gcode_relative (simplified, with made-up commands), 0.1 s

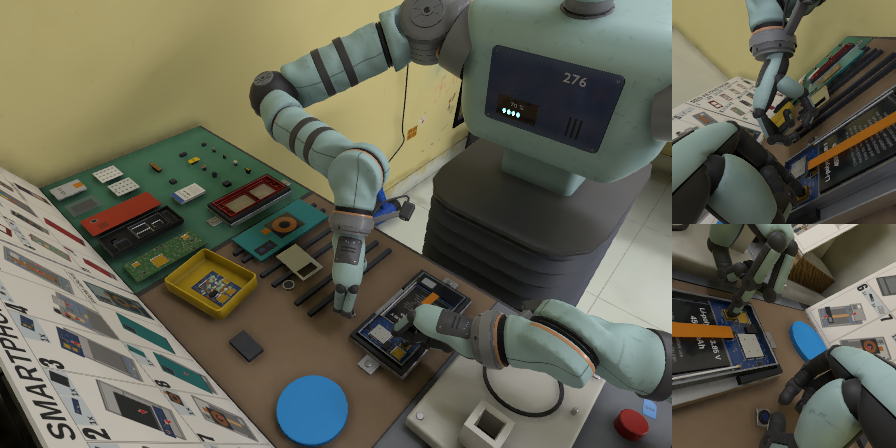R 480 -76 18, 4 3 -100, 87 50 5, 3, tips 14 28 90, 15 50 92, 6 37 62. L 475 29 28, 9 -40 -91, -31 86 -41, 0, tips 18 -37 67, 15 -41 105, 5 -37 62. Base. Camera 804 197 537, -56 -52 -64, -69 73 1

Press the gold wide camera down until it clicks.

T1 G91 G1 X0.0 Y0.0 Z0.0 A0.0 B0.0 C0.0 S3.2
T2 G91 G1 X-0.5 Y1.2 Z3.7
